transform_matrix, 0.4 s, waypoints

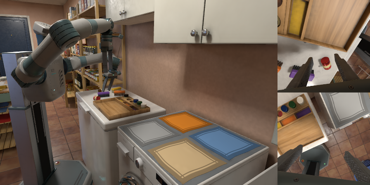R 513 -95 347, 0 0 -100, 0 -100 0, 128. L 398 285 114, -35 7 -94, -46 -88 11, 65. Base. Camera 771 -1190 505, -6 96 -27, 100 6 0
right matrix: 1.000 0.000 -0.002 0.513 0.000 -1.000 -0.002 -0.095 -0.002 0.002 -1.000 0.347; gripper: 0.128
left matrix: 0.816 -0.463 -0.346 0.398 -0.471 -0.880 0.065 0.285 -0.334 0.110 -0.936 0.114; gripper: 0.065
base: 0.000 0.000 0.000

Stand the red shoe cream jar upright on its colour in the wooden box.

right matrix: 1.000 0.000 -0.001 0.513 0.000 -1.000 -0.001 -0.095 -0.001 0.001 -1.000 0.347
left matrix: 0.716 -0.414 -0.562 0.337 -0.340 -0.910 0.236 0.306 -0.609 0.022 -0.793 0.111; gripper: 0.069
